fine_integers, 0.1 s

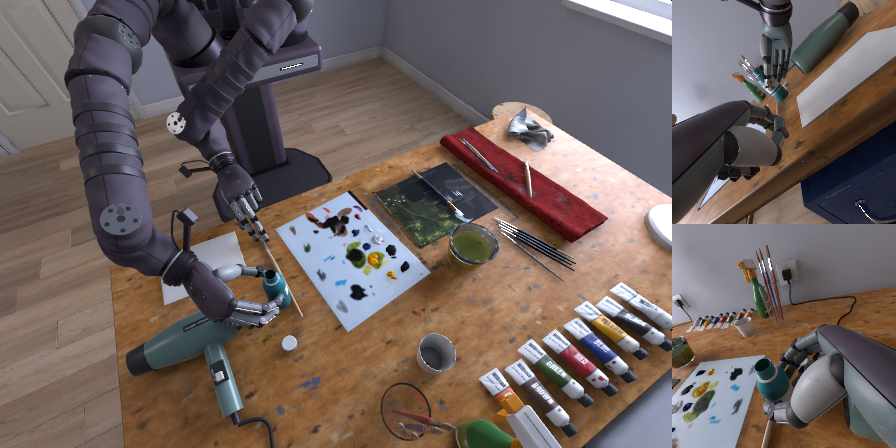R 828 -210 71, 5 78 -63, 100 -7 0, 38, tips 15 13 140, 21 66 141, 4 66 141, -12 60 136, -27 62 121. L 590 -193 -13, 39 14 -91, -92 0 -39, 12, tips 35 -88 105, 21 -109 140, 1 -121 148, -9 -29 61, -22 -30 56. Camera 1102 -213 600, -53 27 -80, 47 88 -1
82828,-21007,7067,-17566,-16336,-8383,3794,1547,1301,14021,2143,6552,14087,403,6639,14057,-1240,5993,13600,-2713,6245,12078,58979,-19274,-1350,-19763,19136,-2591,1213,3479,-8813,10516,2108,-10927,14022,92,-12125,14802,-893,-2923,6121,-2162,-3034,5612

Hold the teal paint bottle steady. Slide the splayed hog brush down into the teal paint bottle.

82838,-20993,7054,-17571,-16343,-8376,2292,1550,1613,14000,2119,6275,14019,401,6618,14054,-1243,6032,13605,-2716,6287,12083,57134,-20562,-1547,-20161,18433,-2250,1023,3499,-8843,10573,2109,-10735,14043,138,-11901,14875,-890,-2926,6111,-2158,-2995,5623
